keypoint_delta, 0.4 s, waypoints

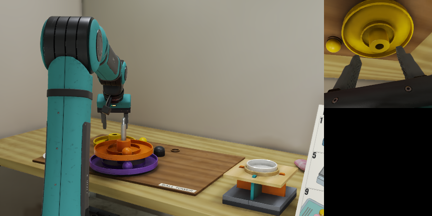R -160 421 1714, -1 89 45, -100 0 -2, 62. Camera 507, 0 21 98, 100 -1 0

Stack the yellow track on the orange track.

R494544518500500499500500499
